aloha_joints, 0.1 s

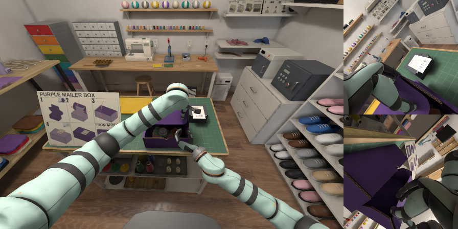R joints 18 32 -48 115 -31 -27 -14, 465 -36 141, 100 1 0, -1 100 2, 22, tips 12 22 105, 18 56 105, 4 57 106. L joints 61 13 -40 89 55 -107 80, 547 -35 195, 9 -2 -100, -97 22 -9, 48, tips 13 -3 104, 17 -63 105, 3 -64 104. Torso joints 326. Base. Head 3 41. Camera 103 4 601, 72 4 -69, 5 -100 0
[1.065, 0.220, -0.693, 1.551, 0.952, -1.865, 1.388, 0.60, 0.013, -0.003, 0.104, 0.017, -0.063, 0.105, 0.003, -0.064, 0.104, 0.317, 0.551, -0.841, 2.013, -0.543, -0.466, -0.248, 0.27, 0.012, 0.022, 0.105, 0.018, 0.056, 0.105, 0.004, 0.057, 0.106, 0.326, 0.000, 0.000, 0.000, 0.050, 0.712]

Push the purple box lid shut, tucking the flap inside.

[1.065, 0.220, -0.695, 1.551, 0.951, -1.863, 1.387, 0.41, 0.013, -0.009, 0.104, 0.017, -0.057, 0.104, 0.003, -0.064, 0.104, 0.302, 0.573, -0.834, 2.036, -0.541, -0.462, -0.246, 0.27, 0.012, 0.023, 0.104, 0.018, 0.056, 0.105, 0.004, 0.057, 0.106, 0.326, 0.000, 0.000, 0.000, 0.051, 0.712]
